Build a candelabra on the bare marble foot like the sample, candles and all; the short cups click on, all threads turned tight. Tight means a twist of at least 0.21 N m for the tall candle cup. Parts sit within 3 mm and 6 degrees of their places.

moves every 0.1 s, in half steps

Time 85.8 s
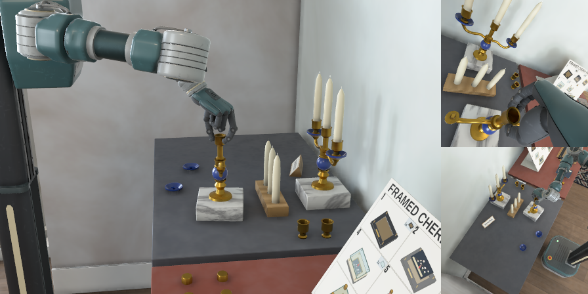C520 R499608578500600500593500463023t513527625i524566626m505564625r490543556l478542551e481542507

Rt500502500i500499500m500499500
Rt499499500i500501500m500501500
Rt500498500i500501500m500501500
R499500502499482502500t501498500i500502500m500502500
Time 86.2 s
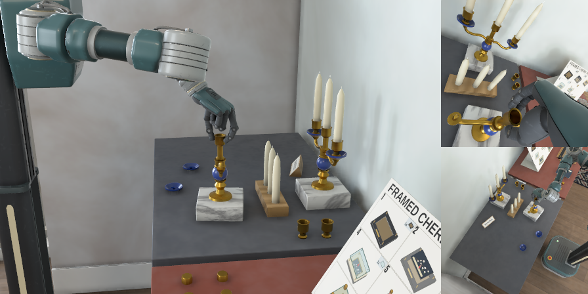C520 R500608580500600500593500464028t511524625i524567626m505567626r490543556l478542551e481542508

R498500499499442502500t501498500i500503500
R498498499499408502500t502496499i500505499m500504499r500498502l500499501e467470421
R498498499499392502500t502497499i500503499m501504499r500499504l500499503
R500498500499388502500t502499500r500498507l500499503e455462415
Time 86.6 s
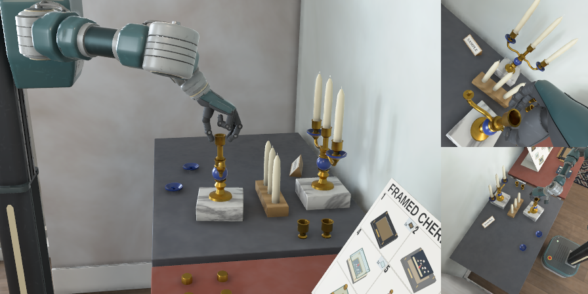C520 R500608579500600499596500527035t514521624i524571625m506571625r490542559l478541553e475537495

R499500502500390503500t501501500m501501500l501499506
R499498504500398503500r500500504l500500503e471450461
R499498504502418501500t501501500r500500502l500500503e486446485
R500498503502438501500r500500502l500500502
